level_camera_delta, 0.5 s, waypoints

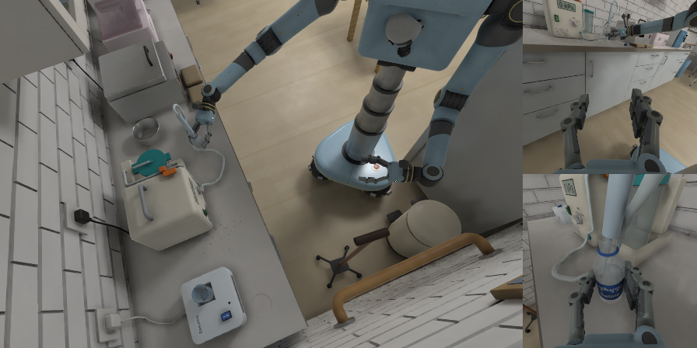R -353 906 596, -24 29 -92, -97 0 26, 42. L 293 951 473, -95 18 26, 24 -12 96, 68. Camera 1762, -9 89 44, 99 10 0

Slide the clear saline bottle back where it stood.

R523503442500500500497 L501500499500501500500
